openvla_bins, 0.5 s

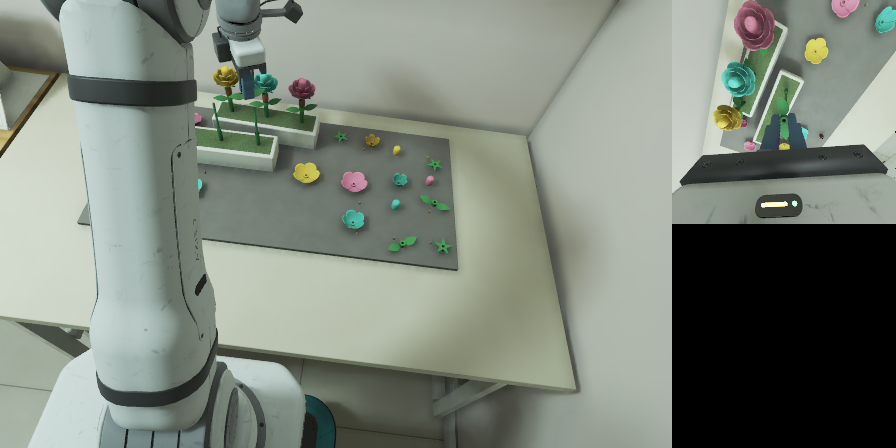R -165 -250 774, -11 51 85, 39 81 -44, 11. Base. Camera 738, 8 -54 -84

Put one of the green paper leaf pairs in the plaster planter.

131 134 139 129 132 134 20 128 128 128
